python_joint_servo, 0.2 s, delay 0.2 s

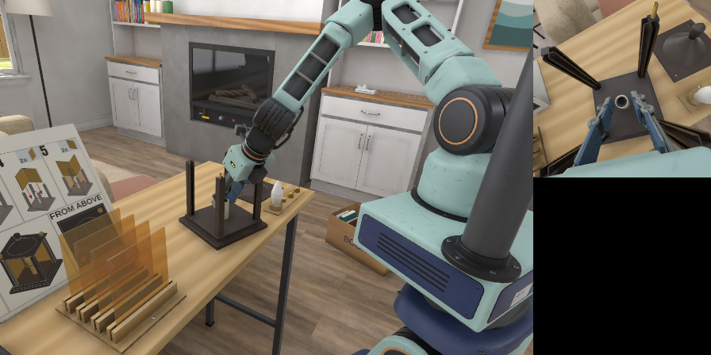R joints 16 56 58 131 60 -53 115, 464 235 882, 51 12 -85, 23 -97 0, 40. Torso joints 401. Base. Camera -228 571 1277, 77 -51 -39, -52 -85 8
arm.servo_j([0.272, 0.984, 1.011, 2.281, 1.039, -0.918, 2.009])
arm.gripper.move(0.040)
torso.move(0.401)
base.move(0.000, 0.000, 0.000)

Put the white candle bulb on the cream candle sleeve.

arm.servo_j([0.370, 0.822, 1.128, 2.294, 1.258, -0.818, 1.820])
